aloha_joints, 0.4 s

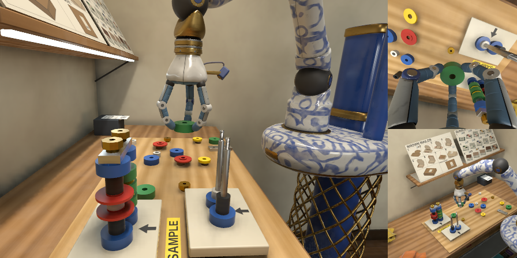R joints -27 31 -19 89 11 61 -56, 547 113 184, 1 -1 -100, 48 88 0, 42, tips 0 -28 146, 25 14 146, -27 16 146. Torso joints 525. Base. Camera 713 600 300, -35 -91 -25, -94 35 4
[-0.474, 0.539, -0.339, 1.559, 0.188, 1.070, -0.984, 0.30, 0.000, -0.028, 0.146, 0.025, 0.014, 0.146, -0.027, 0.016, 0.146, 0.525, 0.000, 0.000, 0.000]

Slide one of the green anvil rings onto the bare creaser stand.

[-0.600, 0.478, -0.297, 1.488, 0.144, 1.200, -0.953, 0.19, 0.000, -0.013, 0.140, 0.006, 0.003, 0.137, -0.008, 0.004, 0.137, 0.525, 0.000, 0.000, 0.000]
